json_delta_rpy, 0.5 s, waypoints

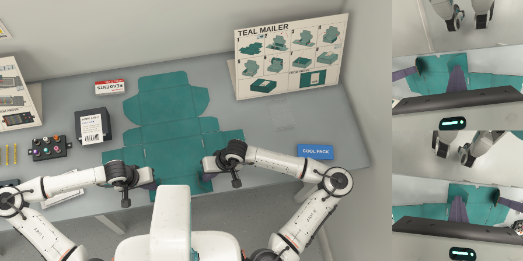R 372 -101 49, -4 34 -94, -11 93 34, 0. L 351 89 49, 4 -34 -94, -11 93 -34, 0. Base. Camera -2 -46 1427, 38 -2 -93, -6 -100 0

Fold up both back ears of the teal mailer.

{"right": {"position": {"x": 68.8, "y": -73.4, "z": 27.6}, "rotation": {"roll": -11.7, "pitch": -1.2, "yaw": 0.5}}, "left": {"position": {"x": 49.6, "y": 86.4, "z": 27.3}, "rotation": {"roll": 11.8, "pitch": 1.6, "yaw": -0.3}}}
